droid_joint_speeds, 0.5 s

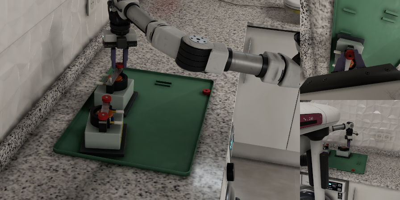R joints -33 100 86 69 82 97 19, 862 -27 1030, 0 0 -100, -83 -55 0, 27. Torso joints 663. Base. Camera 255 1425 1762, 28 -83 -48, -94 -34 5

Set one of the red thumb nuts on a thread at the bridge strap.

[0.01, -0.03, -0.04, -0.01, 0.04, 0.04, 1.94, 1.00, 0.000, 0.000, 0.000, 0.000]
